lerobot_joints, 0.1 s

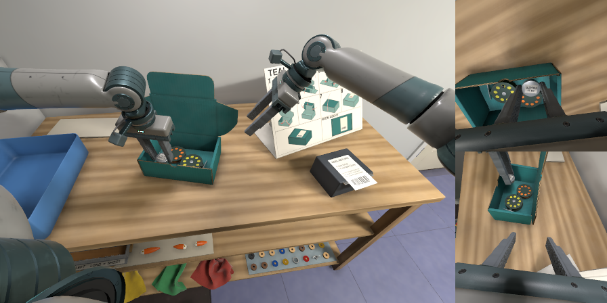R joints 88 6 -79 72 107 -73 139, 636 185 144, -14 54 -83, 97 26 0, 70. L joints 112 76 -113 135 80 -83 74, 458 408 69, 20 6 -98, -26 97 0, 41. Torso joints 581. Base. Head 24 44. Camera 130 47 531, 65 28 -70, 40 -92 1
{"right_j1.pos": 88.0, "right_j2.pos": 6.3, "right_j3.pos": -79.0, "right_j4.pos": 72.2, "right_j5.pos": 106.6, "right_j6.pos": -72.8, "right_j7.pos": 138.7, "right_grip.pos": 55, "left_j1.pos": 111.7, "left_j2.pos": 76.2, "left_j3.pos": -112.7, "left_j4.pos": 135.3, "left_j5.pos": 80.3, "left_j6.pos": -82.5, "left_j7.pos": 74.3, "left_grip.pos": 32, "t1.pos": 580.9, "forward.pos": 0.0, "left.pos": 0.0, "turn_left.pos": 0.0, "pan.pos": 23.6, "tilt.pos": 44.2}

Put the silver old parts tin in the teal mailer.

{"right_j1.pos": 88.0, "right_j2.pos": 6.4, "right_j3.pos": -78.9, "right_j4.pos": 72.3, "right_j5.pos": 106.6, "right_j6.pos": -72.8, "right_j7.pos": 138.7, "right_grip.pos": 55, "left_j1.pos": 106.1, "left_j2.pos": 75.9, "left_j3.pos": -115.1, "left_j4.pos": 135.5, "left_j5.pos": 73.6, "left_j6.pos": -78.1, "left_j7.pos": 75.8, "left_grip.pos": 27, "t1.pos": 581.0, "forward.pos": 0.0, "left.pos": 0.0, "turn_left.pos": 0.0, "pan.pos": 23.7, "tilt.pos": 44.1}
